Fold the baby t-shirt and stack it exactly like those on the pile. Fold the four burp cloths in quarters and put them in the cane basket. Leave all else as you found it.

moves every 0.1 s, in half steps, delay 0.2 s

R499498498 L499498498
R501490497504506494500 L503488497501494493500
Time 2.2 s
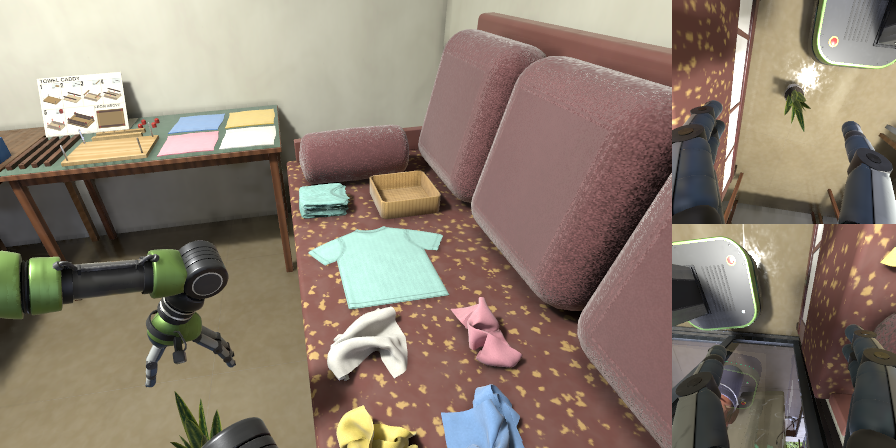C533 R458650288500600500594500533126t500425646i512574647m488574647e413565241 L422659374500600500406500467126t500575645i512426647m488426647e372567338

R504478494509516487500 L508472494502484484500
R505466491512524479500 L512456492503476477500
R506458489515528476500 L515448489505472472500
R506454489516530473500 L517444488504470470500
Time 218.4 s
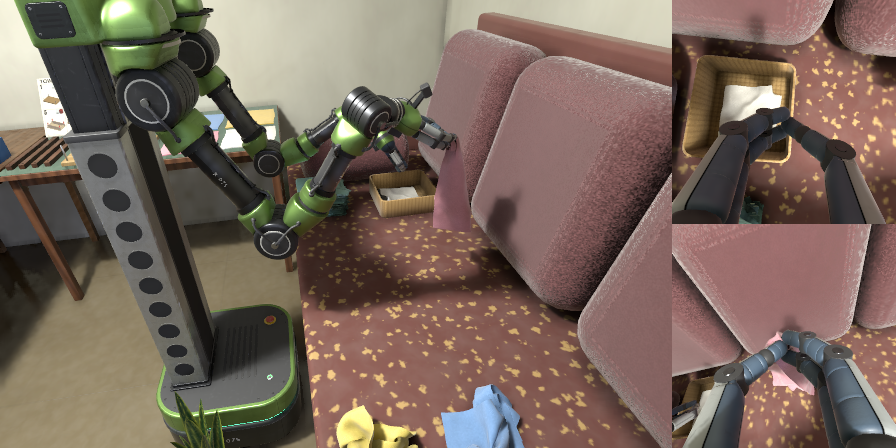C533 R558586467585550513506515401000t500495645i512507647m488503647e458629444 L546642551552585508515500401000t500506644i512497646m488498646e436633558

hold
hold
hold
hold
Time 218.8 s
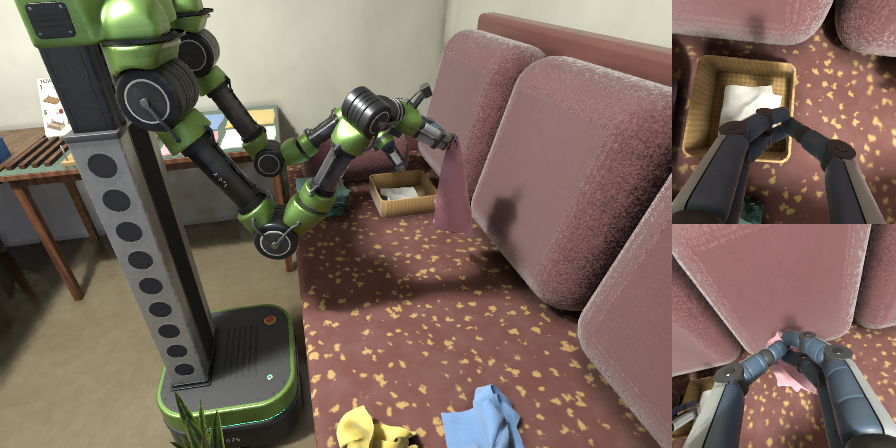C533 R558586467585550513506515401000t500495645i512507647m488503647e458629444 L546642551552585508515500401000t500506644i512497646m488498646e436633558

hold
hold
hold
hold
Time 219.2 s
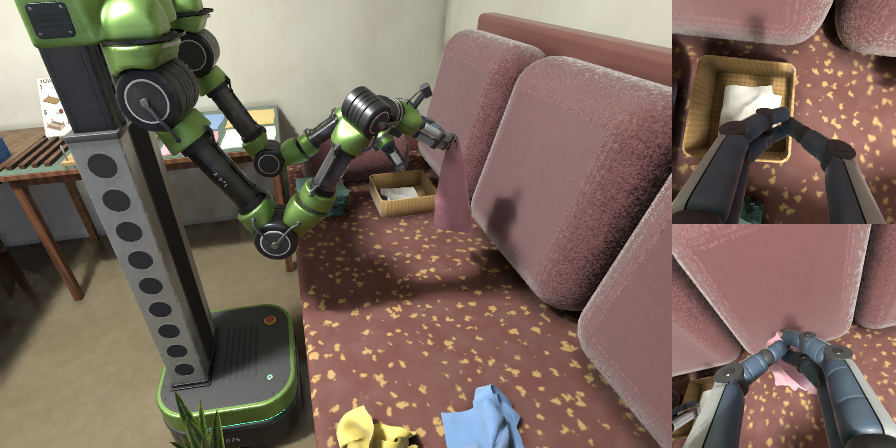C533 R558586467585550513506515401000t500495645i512507647m488503647e458629444 L546642551552585508515500401000t500506644i512497646m488498646e436633558

hold
hold
hold
hold
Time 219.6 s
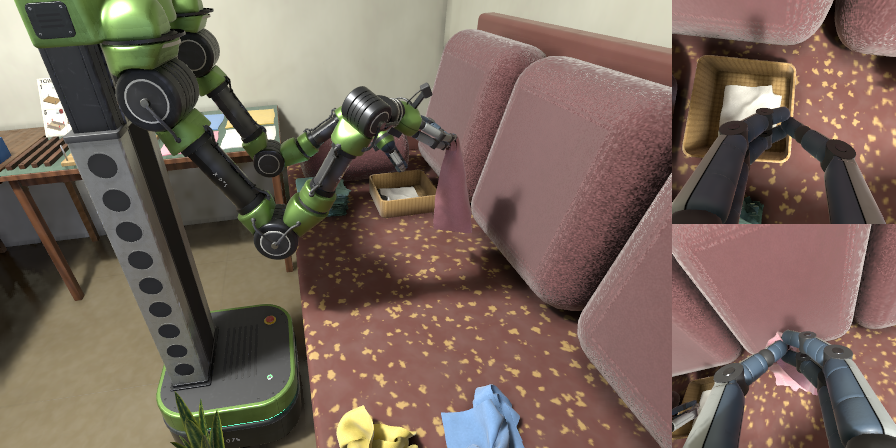C533 R558586467585550513506515401000t500495645i512507647m488503647e458629444 L546642551552585508515500401000t500506644i512497646m488498646e436633558

hold
hold
hold
hold
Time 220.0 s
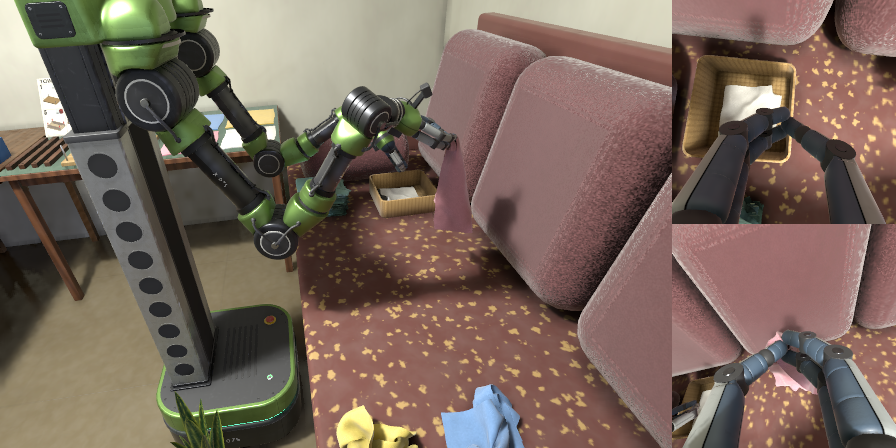C533 R558586467585550513506515401000t500495645i512507647m488503647e458629444 L546642551552585508515500401000t500506644i512497646m488498646e436633558

hold
hold
hold
hold
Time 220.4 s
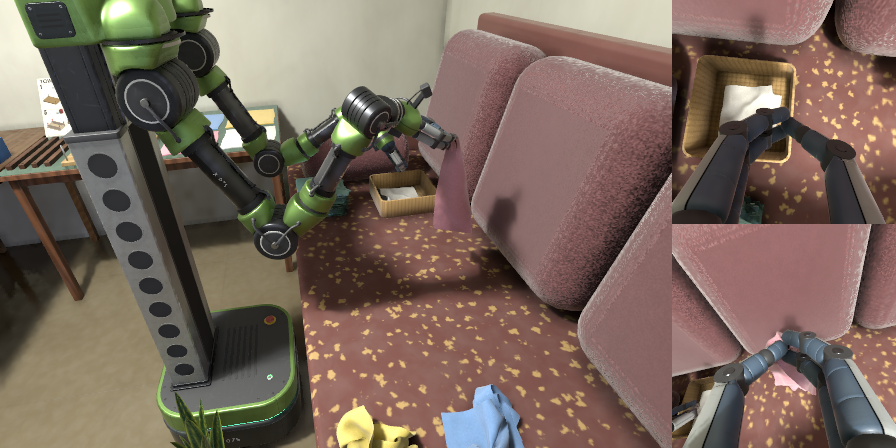C533 R558586467585550513506515401000t500495645i512507647m488503647e458629444 L546642551552585508515500401000t500506644i512497646m488498646e436633558

hold
hold
hold
hold
